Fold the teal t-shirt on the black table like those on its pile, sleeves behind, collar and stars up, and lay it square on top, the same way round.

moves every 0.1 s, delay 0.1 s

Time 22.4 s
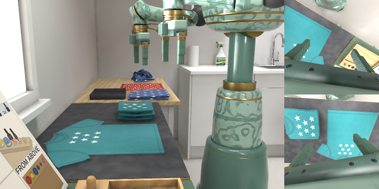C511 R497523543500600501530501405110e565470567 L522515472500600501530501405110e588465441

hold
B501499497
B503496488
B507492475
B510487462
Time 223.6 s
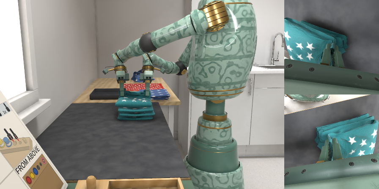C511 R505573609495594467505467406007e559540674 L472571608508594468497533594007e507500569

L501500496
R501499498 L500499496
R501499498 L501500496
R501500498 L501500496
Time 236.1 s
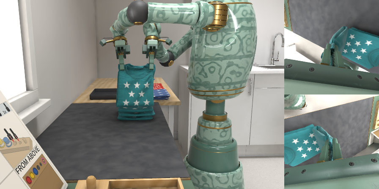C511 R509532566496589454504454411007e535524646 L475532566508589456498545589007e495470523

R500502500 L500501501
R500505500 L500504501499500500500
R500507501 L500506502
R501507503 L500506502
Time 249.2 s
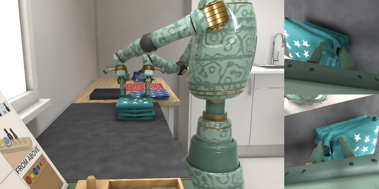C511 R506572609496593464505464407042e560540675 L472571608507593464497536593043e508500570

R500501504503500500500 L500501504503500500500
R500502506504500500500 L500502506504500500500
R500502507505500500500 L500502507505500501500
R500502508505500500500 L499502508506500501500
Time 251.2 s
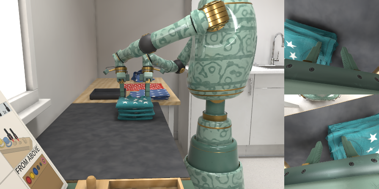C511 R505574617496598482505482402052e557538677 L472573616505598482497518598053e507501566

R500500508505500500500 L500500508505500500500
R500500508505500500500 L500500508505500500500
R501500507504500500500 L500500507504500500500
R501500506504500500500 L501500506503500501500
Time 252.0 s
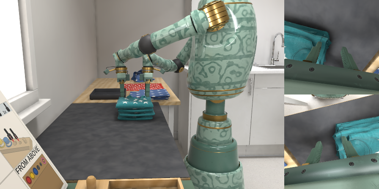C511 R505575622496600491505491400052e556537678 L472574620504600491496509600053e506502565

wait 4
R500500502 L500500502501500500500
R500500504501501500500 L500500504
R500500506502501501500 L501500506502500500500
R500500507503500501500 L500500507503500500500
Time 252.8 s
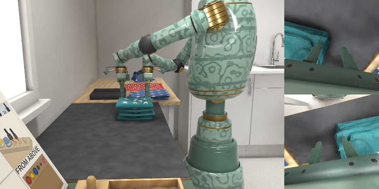C511 R505575623495600493504493400052e556536678 L471574622504600493496507600053e507502566

R500500507503500500500 L500500507503500500500
R500500507503500500500 L500500507503500500500
R500500507503500500500 L500500507503500500500
R500500507503500500500 L500501507503500500500
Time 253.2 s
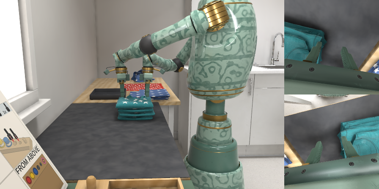C511 R505575626495600497504497400052e555536680 L471574625504600497496503600053e507502567

R500500506 L500501506502500500500
R500501505502500500500 L500500505502500500500
hold
hold
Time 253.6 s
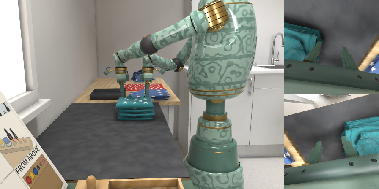C511 R505575628495600500504500400052e555535681 L471574627505600500496500600053e508502569

hold
hold
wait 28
R500495499 L501496499
R500491498 L501492498
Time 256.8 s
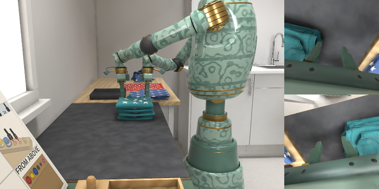C511 R505575628495600500504500400052e555535681 L471574627505600500496500600053e508502568

R500489497 L500489497
R501488496500500500495e494498498 L500488495500499500494
R501488494 L501488494
R501489492500500500490 L502489492500499500495
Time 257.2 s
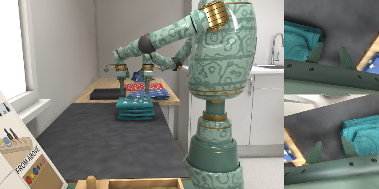C511 R505570626495600500504500400042e552534680 L471569625504600500496500600042e505501563

R500491490 L502491490
R500492488 L501493488
R501494486 L501495486
R500495484 L502495484
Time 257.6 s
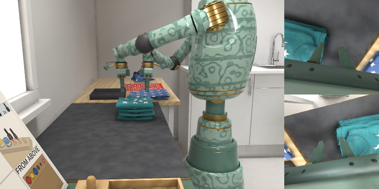C511 R505567622495600500504500400042e548532678 L472566620504600500495500600042e502500556

R501496482 L502496482
R501497481e493499485 L502497481
R501497481e494500483 L502498481
R501498481 L502498481
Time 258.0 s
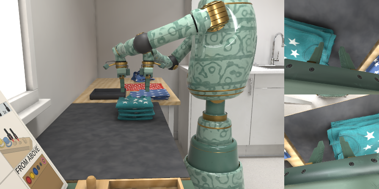C511 R505566614495600500504500400042e545531672 L472565613504600500495500600042e500500547

R501499483 L501499483
R501499485 L501499486500500499500
R501499491 L501499491
hold
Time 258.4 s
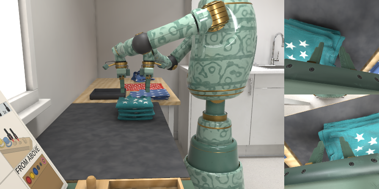C511 R505565608495600500504500400042e543531667 L473565607505600500495500600042e499500541

hold
hold
hold
R500502500501500500500 L500502500501500500500
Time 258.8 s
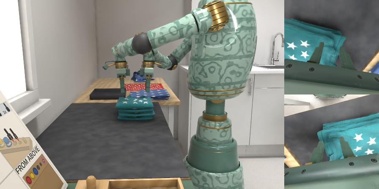C511 R505565608495600500504500400042e543531667 L473565607505600500495500600042e499500541

R500504500 L500504500502500500500
R501506500502500500500 L501506499502500500500
R501507499502500500500 L501506499502500501500
R501507499503500500500 L501507500503500501500
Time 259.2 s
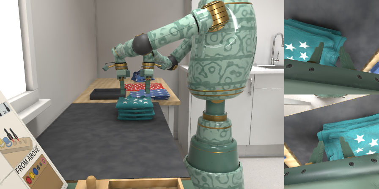C511 R505568608495600502504503400042e544532666 L473567607504600503495497600042e500502539

R501508499503500500500 L500508499503501500500
R500508500503500500500 L500508499503501500500
R500509500503500500500 L501508499503500500500
R500508500503500500500 L501508500503500500500
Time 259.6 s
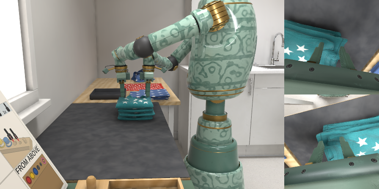C511 R505572608495600507504507400042e544532665 L473570606504600507496493600042e501505537

R501508499503500500500e504504494 L500508499503500500500
R501508500 L500507499
R501507499502500500500 L500507499502500501500
R500506500502500500500 L501506500502500501500
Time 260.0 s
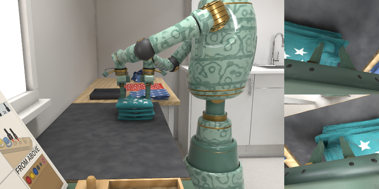C511 R506575608496599510504510401042e545533662 L473574606504599511496490599042e502507536

R500505500502500500500 L501505500502500500500
hold
hold
hold
R500501499503500500496 L501501499503500500496
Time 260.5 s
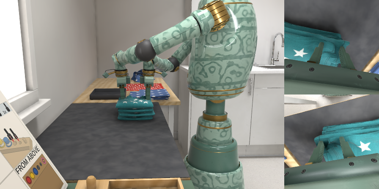C511 R506576608495599511504512401042e545533662 L473574606504599512496488599042e502508535

R500500498505500501490 L501500498504500500490
R500501498505500501500 L501501497504500500500
R501501498503500500497 L500501497503500500497
R501501498502500500500 L500501497502500500500
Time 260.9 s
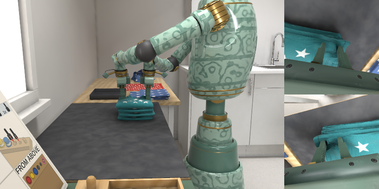C511 R506576607495599516504517401029e544533659 L473574605503599516496484599029e503509532

R500501498502500500495 L501501497502500500495
R501501497502500500500 L501502496502500500500
R501501497502500500495e494496497 L501502497502500500496
R501501497502500500500 L500502497502500499500
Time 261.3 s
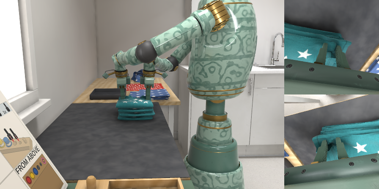C511 R506575606494598519504519402019e542532658 L473574604503598519496481598019e503509529

R500502498502500499496 L500502497502500499495
R501502497502500499500 L501502496
R501502497502500500495e494494497 L501502496502500500496
R501502497502500500500 L500502496
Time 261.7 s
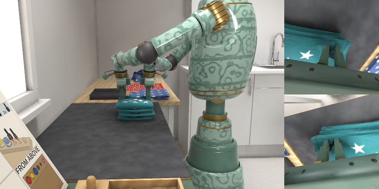C511 R506576605495598521504522402010e541530656 L473574603504598522496478598010e504510527

R501502497502500500497 L500502497502500500497
R501502496 L501503496
R501502497502500500500e495495497 L501502496501500500495
R501502498 L500502497501500500500
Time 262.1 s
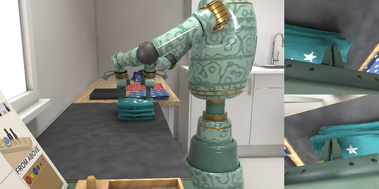C511 R506576603494597524504524403006e539528655 L473574602503597525496476597003e505510525

R501502498501501499500 L500503498502500500500
R501502498501501499500
hold
hold
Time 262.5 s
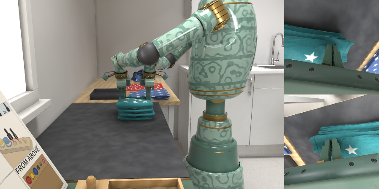C511 R506576603494596527503527404006e538527654 L473574602503596527496473596003e505511524

hold
R501501499498499500500 L501502497498499500500
R501500499 L500501497
R501499500497500499500 L500500498497500499500
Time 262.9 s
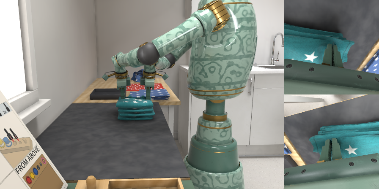C511 R506576603494597525503526403006e538527655 L473574602503597526495474597003e505511524

R501498500497500499500 L500499499497500499500
R501497501497500499500 L500498500496500500500
R500496502497500500500 L501497501496500500500
R500496502496500500500 L500497502497500500500
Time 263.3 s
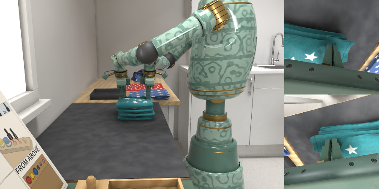C511 R506574604495598521504521402006e538527657 L473573602504598521496479598003e504509526

R500497503496500500500 L500497502497500500500
R500497504496500500500 L500497502496500500500
R500497504496500500500 L500497503495500500500
R501498504496500500500 L500498504495500500500
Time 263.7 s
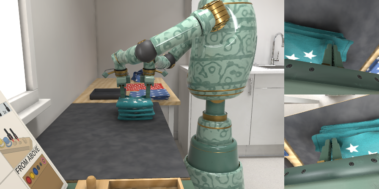C511 R506573605495599515504515401006e539528661 L473572603504599515496485599003e503508529

R500498505496500500500 L500498505496500500500
R500498504496500499500 L500498505496500500500
R500499504497500499500 L500498505497500500500
R501499504497500500500 L500499505497500500500
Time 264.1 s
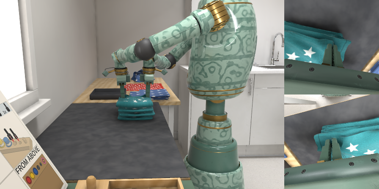C511 R506573607496599510504510401006e541529664 L473572605504599510496490599003e502506534

R500499504 L500499503497500500500
R500499503498500500500 L501499502
hold
hold
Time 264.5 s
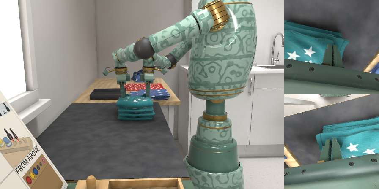C511 R505572608496600507504508400006e542530666 L473572606504600508496492600003e501506536

hold
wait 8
L500500501
R501500501 L500499502
R501500502499500500500 L500499503499500500500
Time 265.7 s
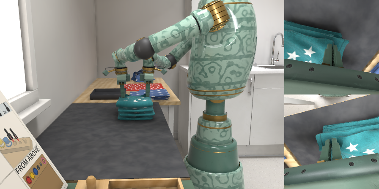C511 R506572608496600508504508400006e542530666 L473572606504600508496492600003e502506537

R500500503 L500499504498500500500
R500500503498500500500 L500500504
R500499503498500500500 L500500504498500500500
R500499504498500500500 L500499504498500500500
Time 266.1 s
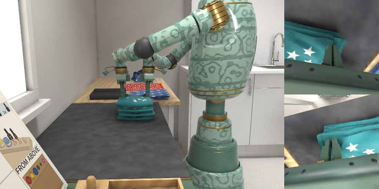C511 R505572609496600505504505400006e543530668 L473572608504600506496494600003e501505540

L501499505498500500500
R501500503498500500500 L500499504
R501500503 L500500503499500500500
R500500503 L500499503498500500500
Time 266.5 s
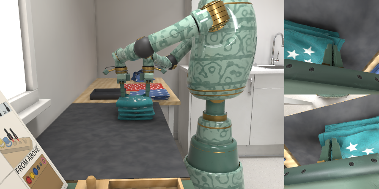C511 R506572610496600503504503400006e544531670 L472572609505600504496496600003e501505543

R500499502499500500500 L500499503
R500499501
hold
L501500500
